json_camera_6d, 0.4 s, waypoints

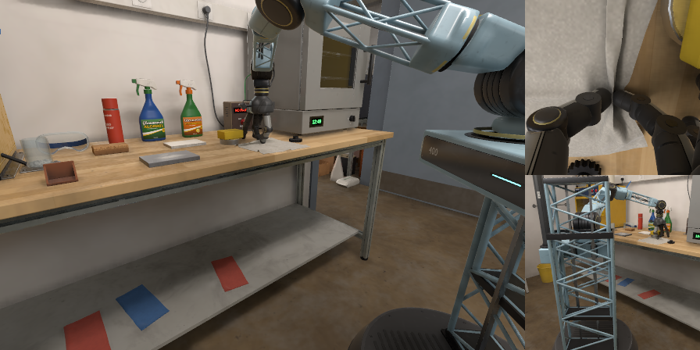R -6 -159 1093, 0 95 31, -56 -26 79, 0, tips 0 -13 176, 30 101 173, 0 10 178, -30 102 173. Camera 1053, 0 -95 -30
{"arm": {"position": [-0.006, -0.159, 1.093], "rotation": [-0.828, 0.172, -0.534, -0.561, -0.261, 0.785], "gripper": 0.000, "thumb": [0.000, -0.013, 0.176], "index": [0.030, 0.101, 0.173], "middle": [0.000, 0.010, 0.178], "ring": [-0.030, 0.102, 0.173]}}

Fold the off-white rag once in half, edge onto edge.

{"arm": {"position": [-0.003, -0.153, 1.090], "rotation": [-0.828, 0.169, -0.535, -0.561, -0.272, 0.782], "gripper": 0.000, "thumb": [0.000, 0.007, 0.167], "index": [0.030, 0.095, 0.176], "middle": [0.000, -0.021, 0.162], "ring": [-0.030, 0.094, 0.177]}}
